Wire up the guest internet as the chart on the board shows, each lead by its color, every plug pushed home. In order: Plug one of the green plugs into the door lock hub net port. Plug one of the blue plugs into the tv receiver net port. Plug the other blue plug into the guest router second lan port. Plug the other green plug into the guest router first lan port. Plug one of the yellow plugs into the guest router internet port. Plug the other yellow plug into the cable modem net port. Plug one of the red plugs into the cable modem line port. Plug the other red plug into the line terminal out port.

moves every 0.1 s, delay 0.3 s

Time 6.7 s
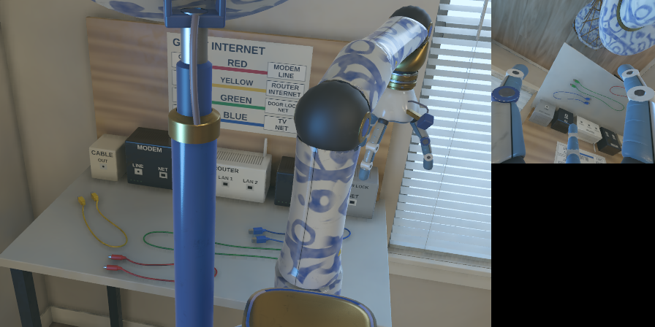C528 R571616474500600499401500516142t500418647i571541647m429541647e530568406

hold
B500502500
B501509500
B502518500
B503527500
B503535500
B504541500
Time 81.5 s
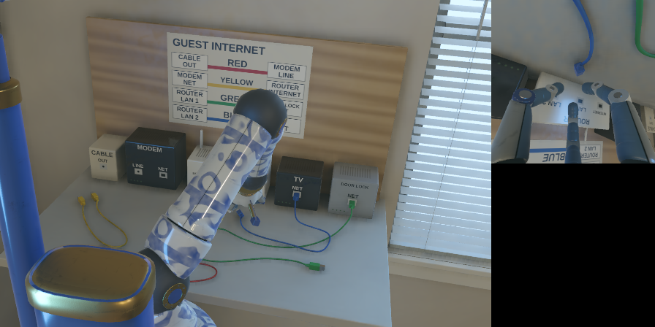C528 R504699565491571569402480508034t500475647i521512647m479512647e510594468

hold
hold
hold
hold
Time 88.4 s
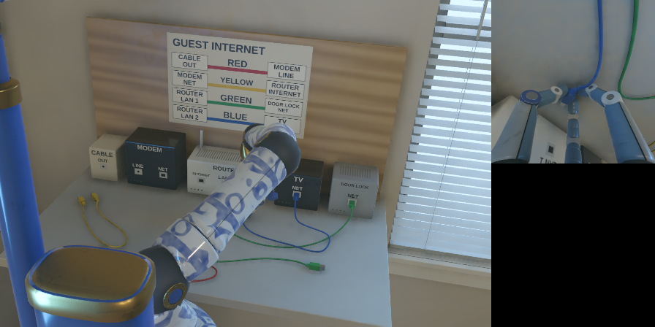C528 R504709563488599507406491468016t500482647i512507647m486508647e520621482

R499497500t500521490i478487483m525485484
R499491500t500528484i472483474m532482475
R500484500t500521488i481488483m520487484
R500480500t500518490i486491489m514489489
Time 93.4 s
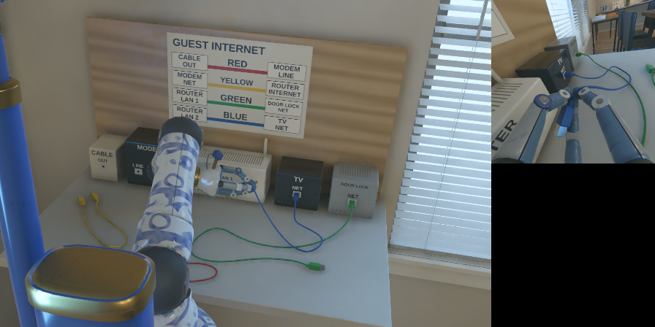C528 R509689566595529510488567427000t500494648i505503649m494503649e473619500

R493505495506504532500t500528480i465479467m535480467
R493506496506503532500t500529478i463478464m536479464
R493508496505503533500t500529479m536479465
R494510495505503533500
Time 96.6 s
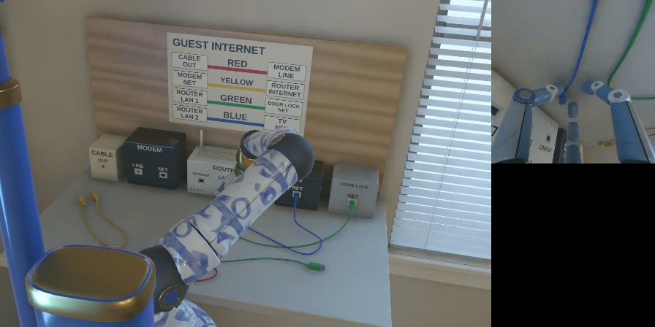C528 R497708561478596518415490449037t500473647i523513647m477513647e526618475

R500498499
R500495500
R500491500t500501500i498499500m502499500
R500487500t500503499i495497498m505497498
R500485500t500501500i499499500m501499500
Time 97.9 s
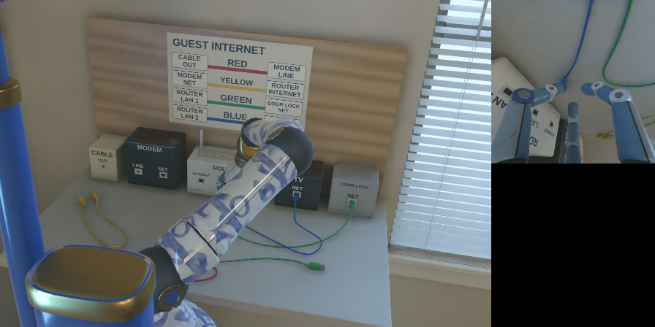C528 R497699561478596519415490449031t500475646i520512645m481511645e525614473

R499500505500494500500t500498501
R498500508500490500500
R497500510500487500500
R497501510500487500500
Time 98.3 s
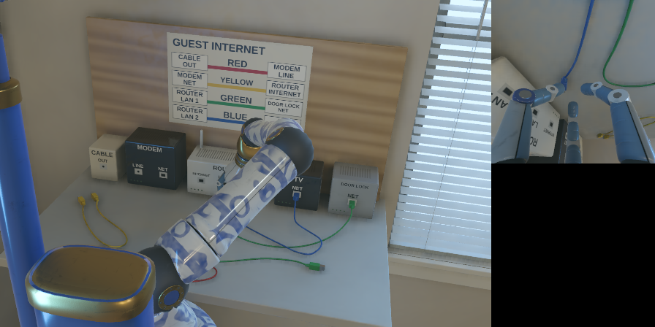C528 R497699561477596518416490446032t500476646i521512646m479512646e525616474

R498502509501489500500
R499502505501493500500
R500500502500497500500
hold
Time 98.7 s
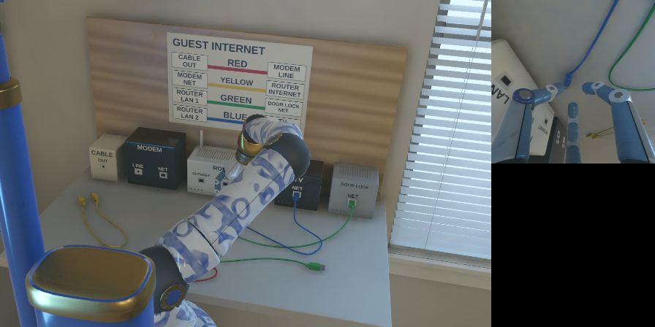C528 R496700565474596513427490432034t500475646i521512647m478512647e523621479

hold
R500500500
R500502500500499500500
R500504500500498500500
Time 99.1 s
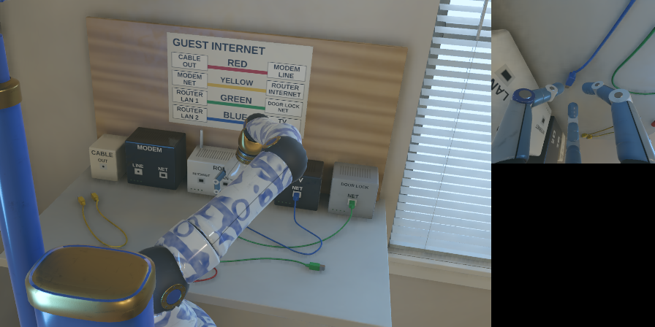C528 R495700566473596512430490429034t500475646i521512647m478512647e523622480

R501505500500497500500
R501505500501497500500
R500505500501497500500
R500505500500497500500
R500505500500497500500
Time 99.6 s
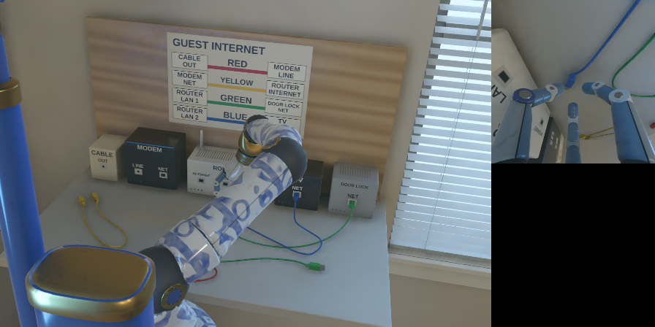C528 R496702566473596512433490427034t500475646i521512647m478512647e523624480

R500506500500497500500
R501505500500497500500
R501505500500497500500
R500505500
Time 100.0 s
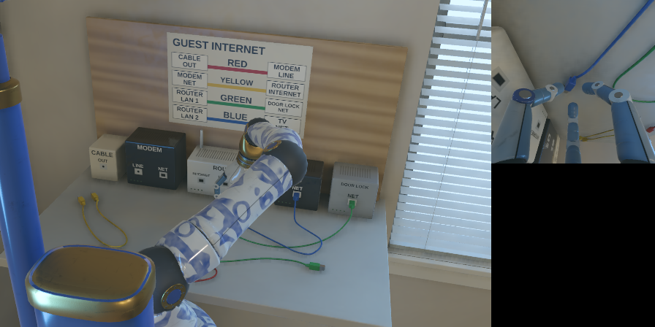C528 R496704566472595511436490424034t500475646i521512647m478512647e524626481

R500505500
R500505500
R500505500
R499505500
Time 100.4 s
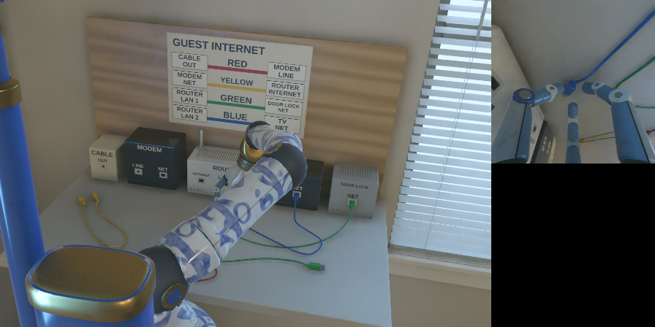C528 R496706566472595510439490422034t500475646i521512647m478512647e524627482

R498504500
R498503501
R499502501
R501499500
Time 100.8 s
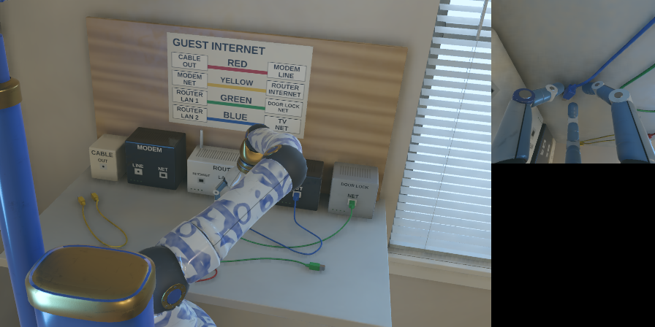C528 R496709566472595510439490422034t500475646i521512647m478512647e524628482

R501499499
hold
hold
hold
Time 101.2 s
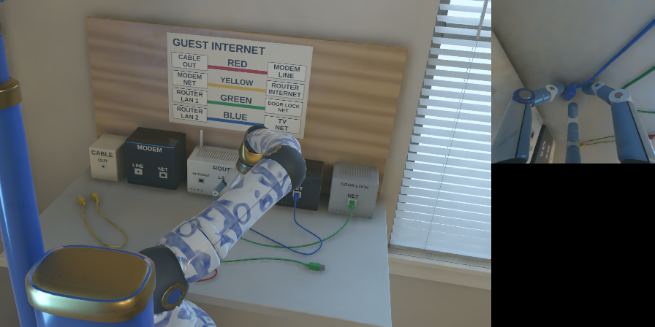C528 R496709567472596510439490422034t500475646i521512646m478512647e524628482

hold
R500501500
R500503500t500503500i498499500m503499500
Rt500505500i496498500m505498500
R499502501t500505500m505497500
Rt500505500i497498501m505497500
Rt500505500i498498501m505497500
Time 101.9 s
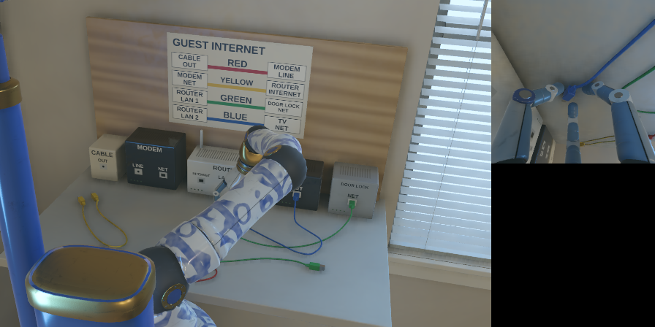C528 R496709566472595510439490422031t500477647i520512646m480512647e524628482

Rt500505500i497497501m505497500
R500501500t500501500i497497501m503498500
Ri496497500m500500499
Rt500502499i500499499m502498498
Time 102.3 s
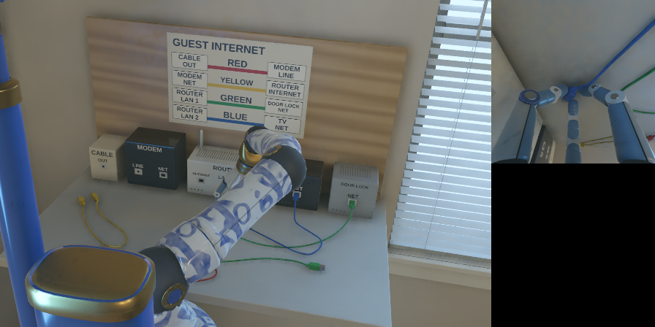C528 R495709566472595510439490422019t500483647i515510646m485509647e524629482

R500499500t500513495i488492493m515491492
R500496500t500522488i477486483m526484482
R500490500t500524486i474484480m527483479
R500484500t500520489i481487486m518486486
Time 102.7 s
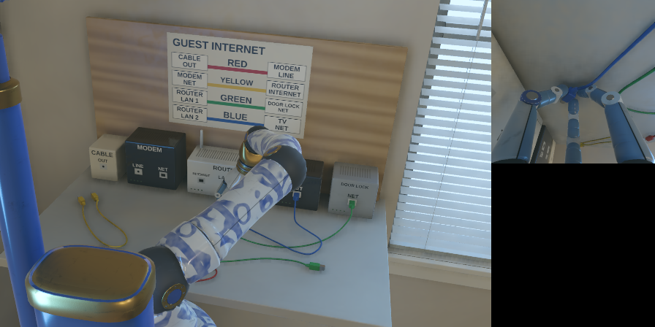C528 R495709567472595510439490422015t500483647i512508646m487508646e524628482

R500480500m516486487
R500478500
R500481500m515486487
R499485500
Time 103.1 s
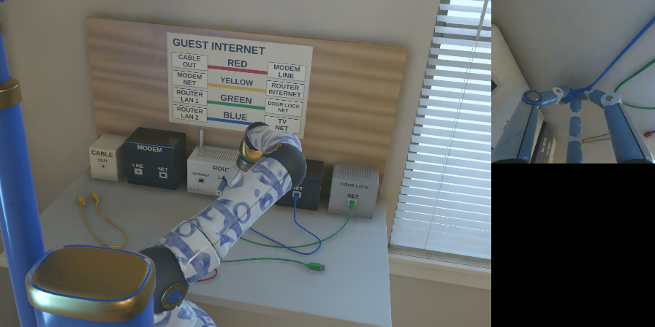C528 R495704567472595510439490422007t500485646i508507644m496508643e523625481

hold
R500497500
hold
hold
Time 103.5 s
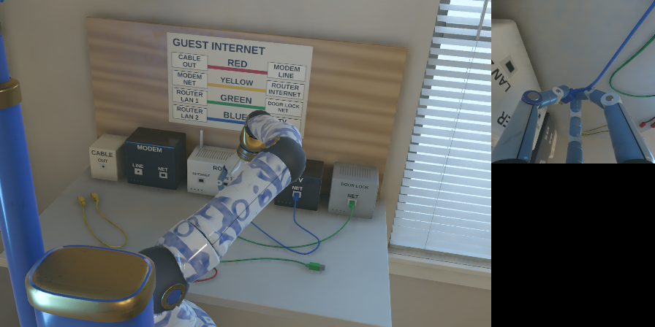C528 R495697566472595510439490422007t500485646i508507644m496508643e522622480

hold
hold
hold
hold
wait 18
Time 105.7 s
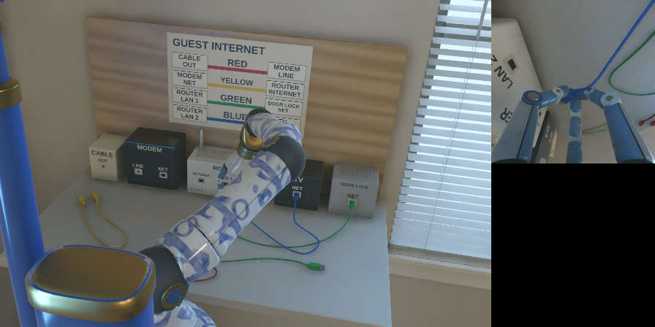C528 R495697566472595510439490422007t500485646i508507644m496508643e522622481

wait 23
R500497499502500498500
R501493498505502495500
R502489496509504491500
R503487495513505487500
R503487494516506483500
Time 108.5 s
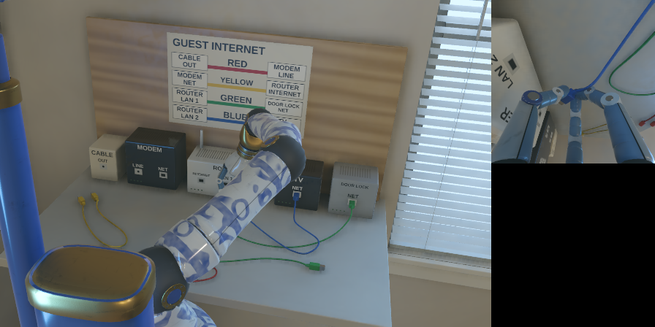C528 R496696566474596512438493422007t500485646i508507644m496508643e522619479

R504488492517507479500t500521488i481486485m517485486e473450479
R504490492517508477500e458450486
R504493492516508476500t500524486i478485482m519484483e446457495
R505496492513508474500t500526484i475483479m522482479e445470503
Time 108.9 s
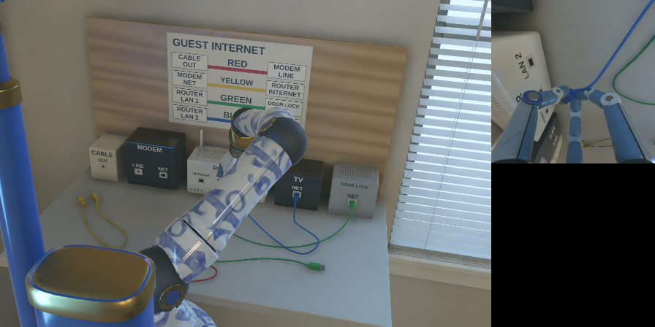C528 R498692565497595533434522429007t500485646i508507644m496507643e516601470

R506497494511508473500t500527483i474483478m523481478e455487512
R507499497510508471500e467501520
R508501499509508470500e474513529
R508503502507509470500e477523536
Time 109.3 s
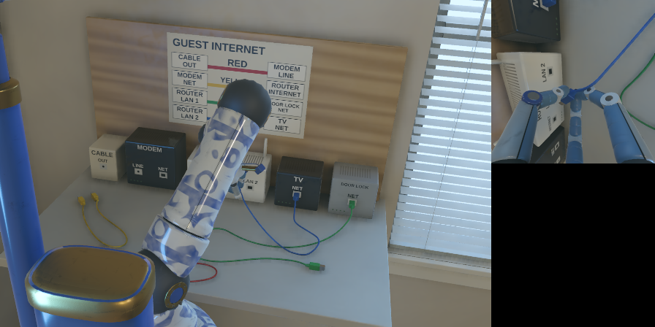C528 R501689562533580550442559444006t500485646i507507644m497507643e496588470

R507504504505509469500e476532540
R508507507503509469500e475540542
R508509510501508470500i475483478e475545540
R507510512499507474500e478545534
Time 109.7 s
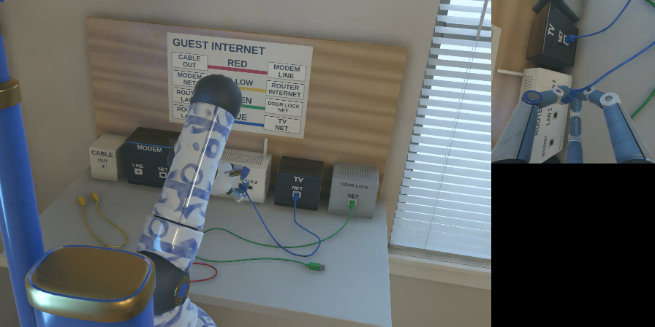C528 R506689562567553552466584458006t500485646i507507644m497507643e486596483

R506509512499506479500
R504507510499504486500
R502505507499502491500
Rt500525485i477484481m521483481
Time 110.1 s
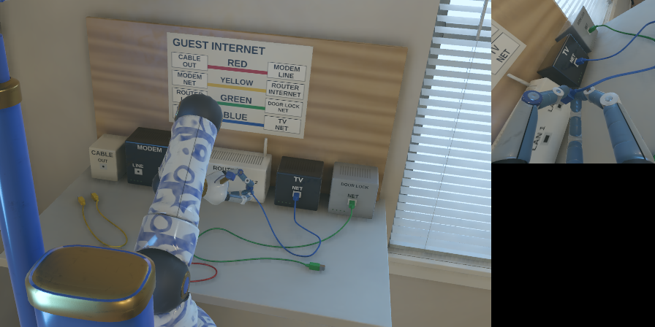C528 R509691566587523544496592460006t500485646i507507644m497507643e478613497

Rt500520489i483488487m515486487
R500500500
hold
hold
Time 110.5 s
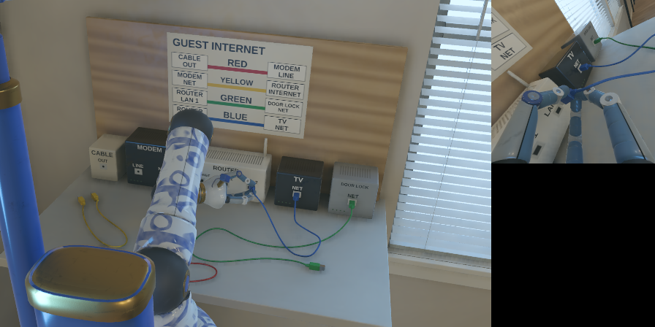C528 R510693569590514542505591459006t500485646i507507644m497508643e475618500

R500501501500501500500
R499503503
R498504504
R498503504
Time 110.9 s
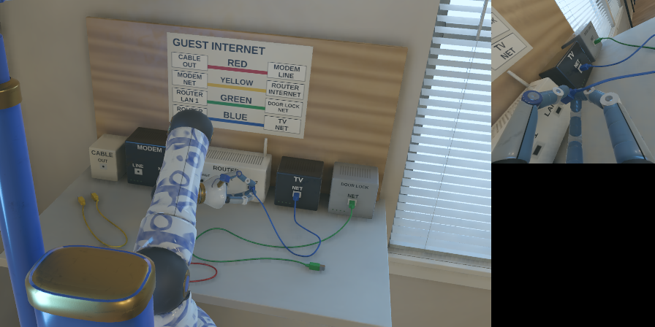C528 R510693569590514541505591459006t500485646i507507644m497508643e475619500

R498503504500501499500
R498503504
R498503504
R499503503
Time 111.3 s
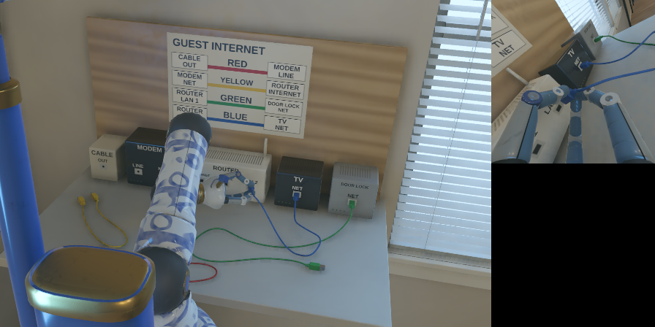C528 R510694570591513540505591459006t500485646i507507644m497508643e474621501

R498504503500500500500
R498503504
R498503504500501500500
R499503504
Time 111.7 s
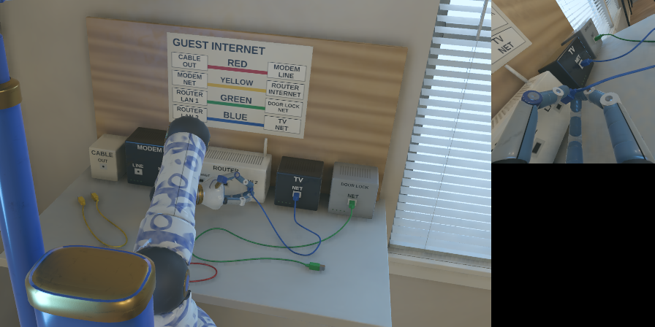C528 R509696572591513540505591459006t500485646i507507644m497508643e473624502

R498503504
R498503503
R499503503
R499503504500501499500
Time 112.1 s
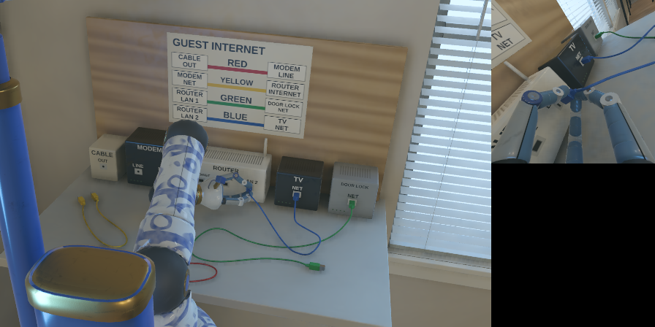C528 R508697574591513539505591459006t500485646i507507644m497508643e472626503

R499503503
R500502502
R501501502
R502501502
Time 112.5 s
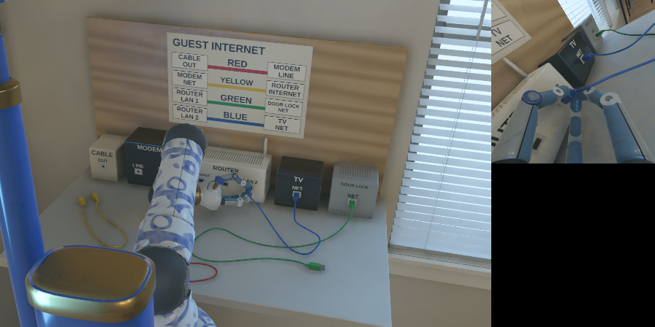C528 R507699575592512538505591459006t500485646i507507644m497508643e471629504

R501501502
R501501502
R501501502
R502502502
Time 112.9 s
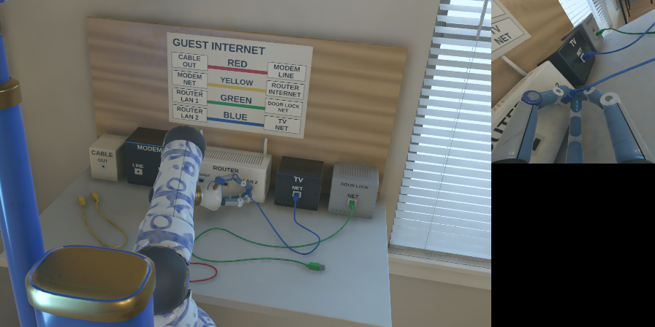C528 R508699576592512538505591459006t500485646i507507644m497508643e472630504

R502502502
R500499500t500521488i481487485m516485486
R499499500t500522487i480486484m518484484
hold
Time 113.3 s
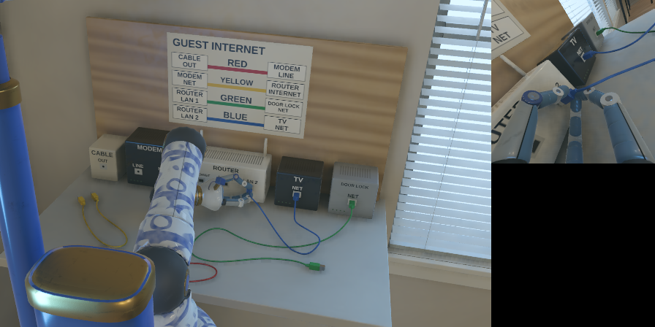C528 R509700577592512538505591459006t500485646i507507644m497508643e472631504

hold
hold
hold
R502498499t500520489i483487487m515486487
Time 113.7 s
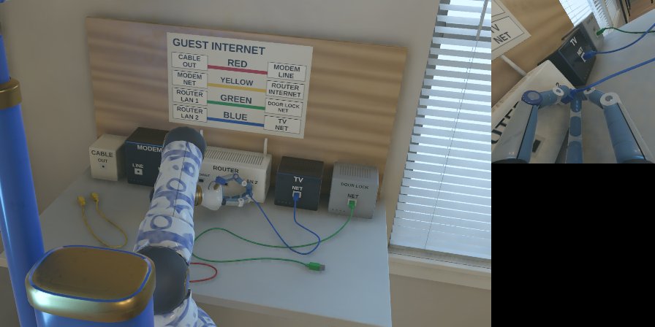C528 R508700577592512538505591459006t500485646i507507644m497508643e471630504

R503497499
R504496500
R503496500
R502497501
hold
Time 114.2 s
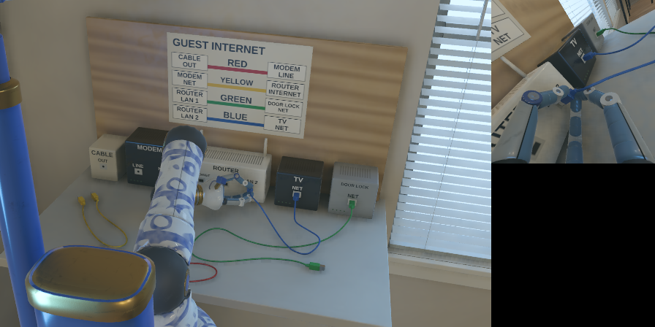C528 R509699577592512538505591459006t500485646i507507644m497508643e472629504

Rt500521488i481487485m516485486
Rt500524486i478485482m519483483
Rt500526484i475484479m521482480
Rt500527483i474483477m522481478
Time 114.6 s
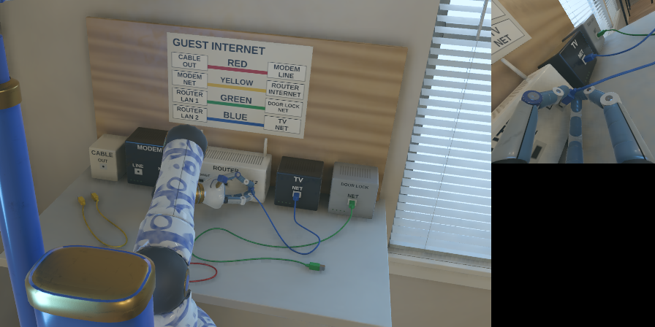C528 R510698577592512538505591459007t500485646i508506644m497508643e472629504

Rt500525485i476485480m520482481
R501500501501500501500t500520489i481487486m515485487
R500501502503500501500t500517491i485489489m512487490
R500501502506500502500t500515492i487491491m509488492
R499502502508501502500t500514494i489492493m507489494
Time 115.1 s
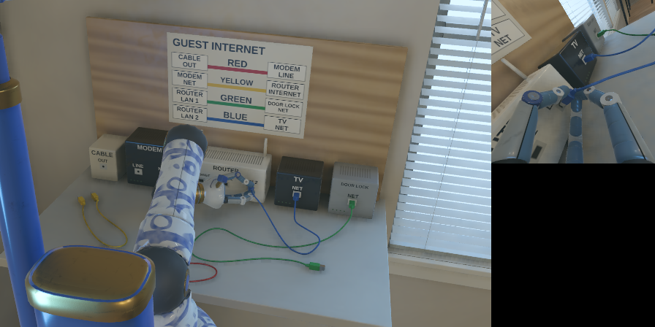C528 R510698577592512538505591459006t500485646i508506644m497508643e472629504

R498502502509501503500t500511495i492493495m504491496
R497503502510500504500i491493495m505491496
R496505503511500505500i491494495m504491496
R495505504511500505500i491494495
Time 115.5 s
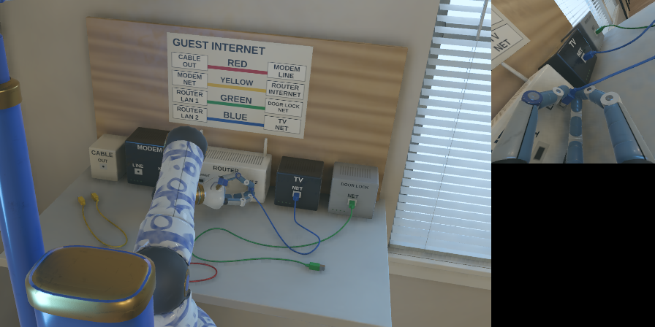C528 R510699577592511538501595468008t500484647i509506644m497508643e472630504

R495505504510500505500t500511495i492494495m503492496
R495505505509500505500m503492497
hold
R497502504502499502500t500511495i492494496
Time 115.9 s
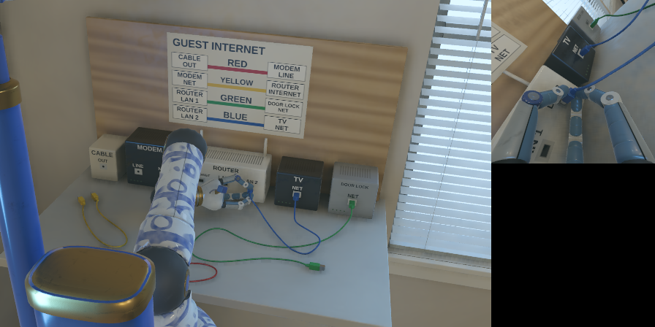C528 R508701577591511539495599484008t500484647i510506645m498508643e472632505

hold
hold
hold
hold
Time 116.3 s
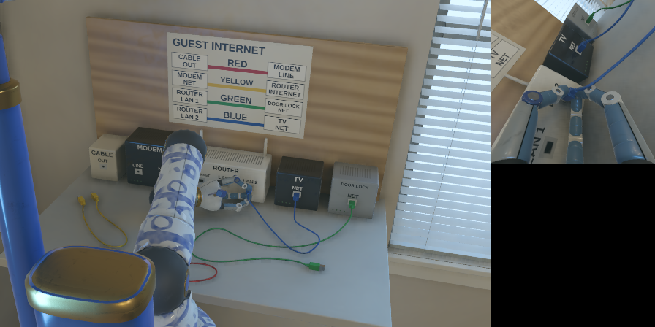C528 R507701578591512540492599489009t500484647i510507645m497508644e472632505

R499501504t500513493i489493493m506490494
R499501506t500522488i479487485m515485486
R499501508t500528482i472483476m523480477
R498501509
R498501509t500528483i472483477
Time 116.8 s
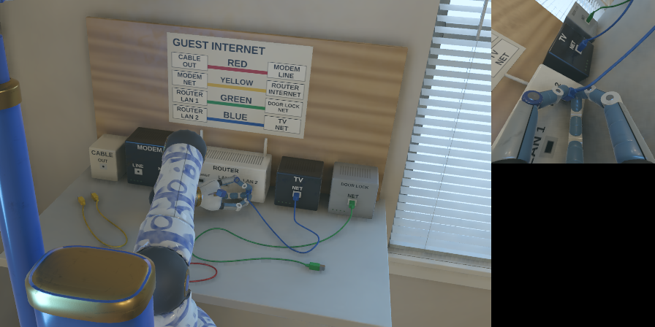C528 R508702579591512540491599489008t500484647i510507645m497508644e472633505

R498502510
R499502509
R499501507499498500500
hold
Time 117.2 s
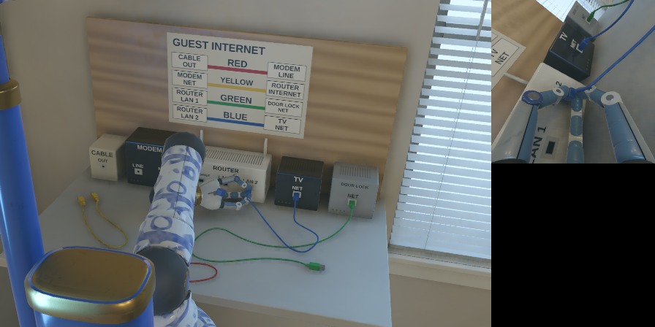C528 R507701580591512539491599489007t500485646i509507644m499508643e471634505

R499501507
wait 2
R501500508
R503500508
hold
R501500508
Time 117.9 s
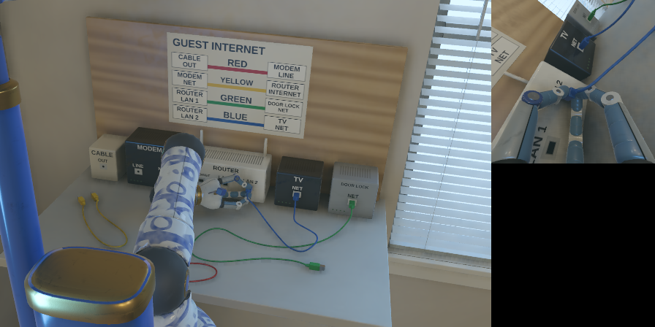C528 R508702581591512539492599489007t500485646i510507644m499508643e471635505

R500500505e504500500
R499500502
R499501500
R499501499
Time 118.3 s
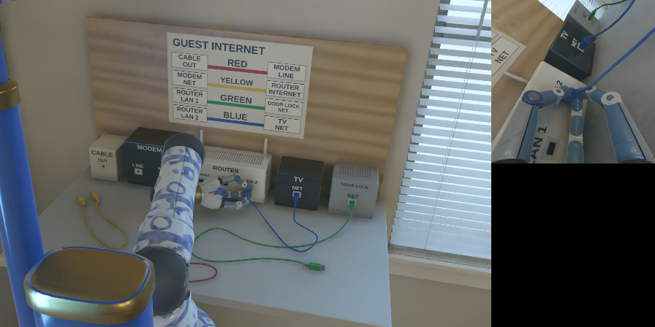C528 R508701581591512539492599489007t500485646i510507644m499508643e472634505

R499500499
hold
hold
Rt500524485i476484481m520484481
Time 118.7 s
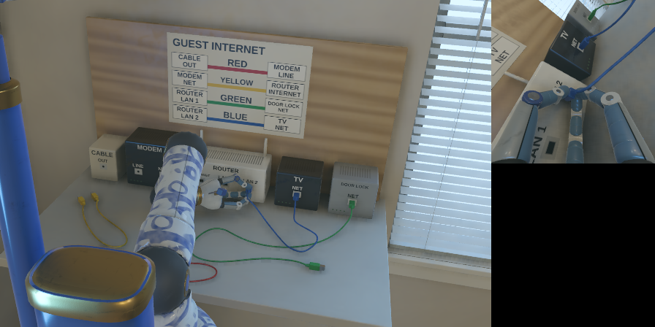C528 R508702580591512540492599489007t500485646i509507644m498508643e472633505

R498500499t500512493i489492492m506492493
Rt500496499i506502501m489503501
R497500498t500491500i513506502m483506503
R494499496t500491501i515506503m481507504
R492499494t500493501i513506503m486503503
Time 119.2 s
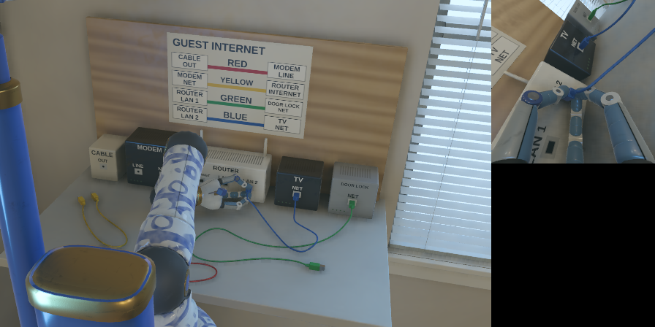C528 R507702580591512540492599489009t500483646i509507644m496509643e472633505

R490499493t500498501i509504502m495500501
R489498492
R490498493t500501500i503500500
R492498494i498498499
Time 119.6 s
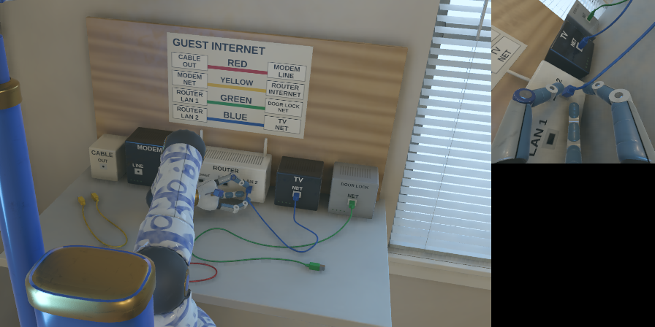C528 R504702578590512541492599488037t500474647i524514647m478513647e471632505

Ri495498499
R499500499
hold
hold
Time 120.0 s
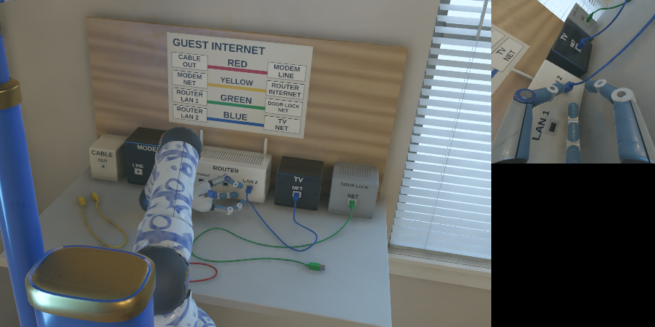C528 R501701575590512541492599489036t500475647i524513647m478513647e469630504

R501495496500503502500
R502490491501506505500
R506485485502510508500
R512482480502515512500e517478492
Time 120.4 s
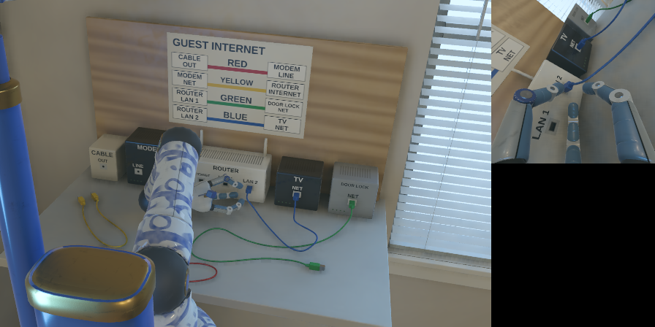C528 R501700575591513539490599489034t500475647i522513647m478513647e469630504

R519479476504520516500e524475489
R526479472505523518500e528474487
R531482471506524518500e531475484
R536486471508525519500e534478483
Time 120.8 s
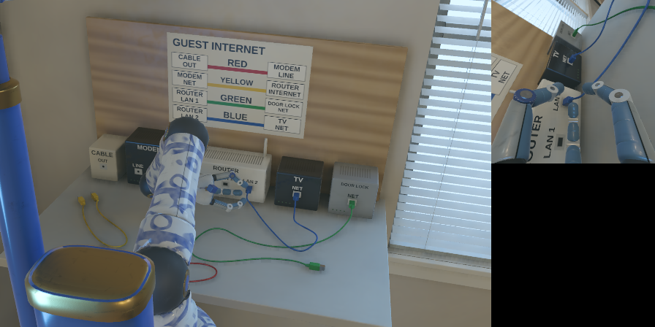C528 R506694566594528521473596497034t500475647i521513647m478513647e476621501

R540489471509525518500e535480480
R542491471510525517500e536482478
R544492471512525517500
R546493471513525516500
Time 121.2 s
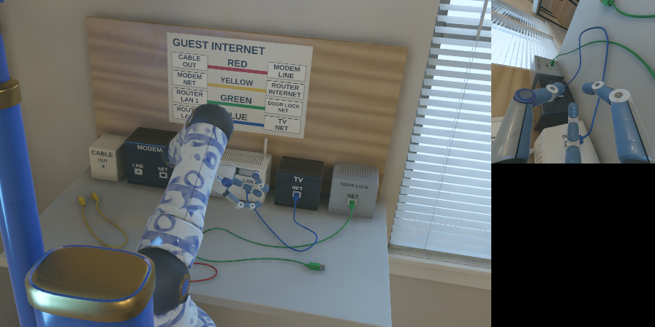C528 R520688553586551494451585521034t500475647i521513647m478513647e490611493

R546495471514525515500
R547496471515524514500
R548496471516524512500e533490467
R549497470516524511500e532492466
